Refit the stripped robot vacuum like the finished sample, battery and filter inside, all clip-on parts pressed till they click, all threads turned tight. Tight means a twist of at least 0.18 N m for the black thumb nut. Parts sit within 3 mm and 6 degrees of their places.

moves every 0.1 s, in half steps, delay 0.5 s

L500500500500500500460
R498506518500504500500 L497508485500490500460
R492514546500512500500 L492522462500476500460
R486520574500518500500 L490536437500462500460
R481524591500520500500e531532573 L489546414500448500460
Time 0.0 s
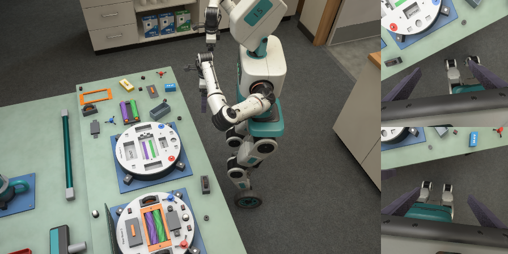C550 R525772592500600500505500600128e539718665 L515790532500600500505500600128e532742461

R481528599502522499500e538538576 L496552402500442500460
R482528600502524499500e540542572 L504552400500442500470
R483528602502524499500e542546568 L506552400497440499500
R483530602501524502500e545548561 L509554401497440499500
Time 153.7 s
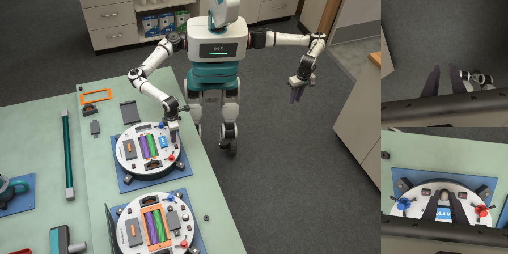C550 R475839510500600500523500403027e429782569 L638812551500600500406500465025e671762616

R500528500
R500534500
hold
hold
R498520501
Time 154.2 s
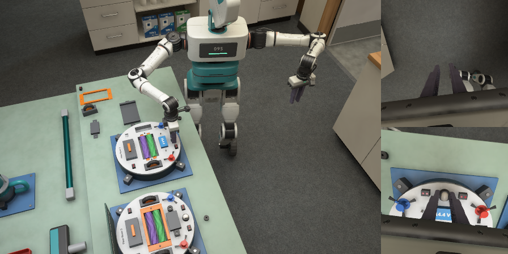C550 R475839510500600500523500403027e429782569 L638812552500600500406500465025e671762616

R498506501
R500502500
R500498500
hold
hold
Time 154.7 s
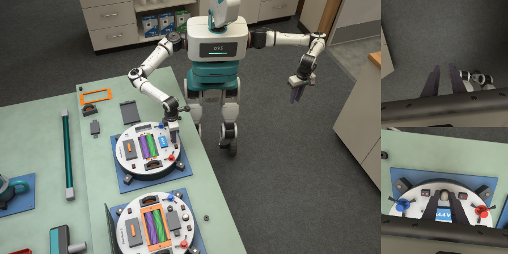C550 R475839510500600499523499403027e429782569 L638812552500600500406500465025e671762616

hold
R500494500
R500492500
R500496500
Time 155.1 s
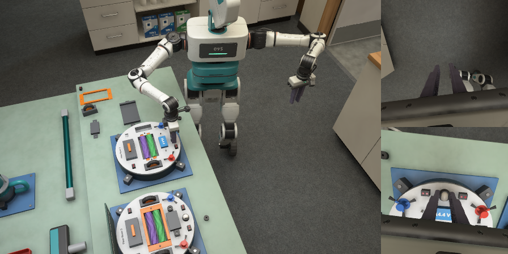C550 R475839510500600500523500403027e429782569 L638812551500600500406500465025e671762616

R500504500
R500510500
R500510500
R500506500
hold
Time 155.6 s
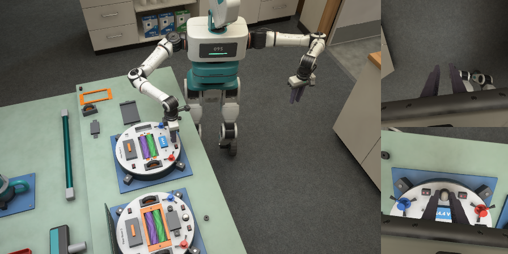C550 R475838510500600500523500403027e429782569 L638812551500600500406500465025e671762616

hold
R500516500
R500528500
R500538500
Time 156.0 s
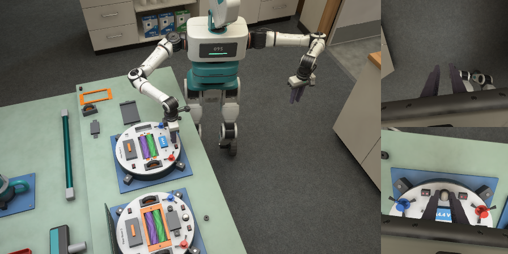C550 R475839510500600500523500403027e429782569 L638812551500600500406500465025e671762616

R498546501
R498546501
R500542500503500501500
R500524500
R500506500
R500502500
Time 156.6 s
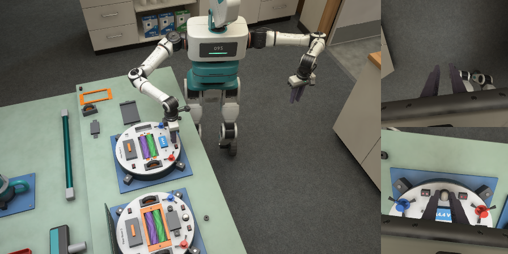C550 R475839510500600499523499403027e429783569 L638812552500600500406500465025e671762616

R500500500
hold
hold
R500498500
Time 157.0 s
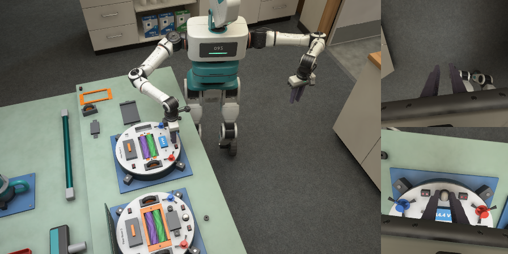C550 R475839510500600499522499403027e429783569 L638812552500600500406500465025e671762616

R500496500
hold
hold
R500498500501500502510
R500500500501500502509
